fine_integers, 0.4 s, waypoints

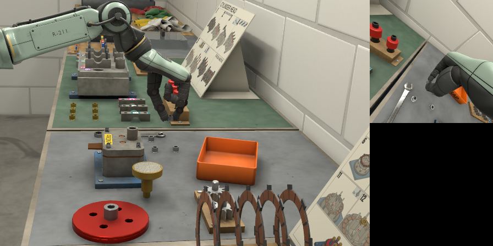R 529 396 72, 6 2 -100, 90 43 7, 0, tips 19 43 148, 22 70 150, 8 54 76, -14 51 68. Camera 911 -761 452, -27 91 -31, 95 30 5
52915,39610,7172,16578,26196,804,0,1927,4284,14801,2163,6974,14988,807,5409,7605,-1362,5086,6783

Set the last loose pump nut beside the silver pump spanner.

53121,40488,2028,16342,26348,938,33,2034,5272,14489,2328,5911,14643,804,5407,7590,-1359,5038,6863
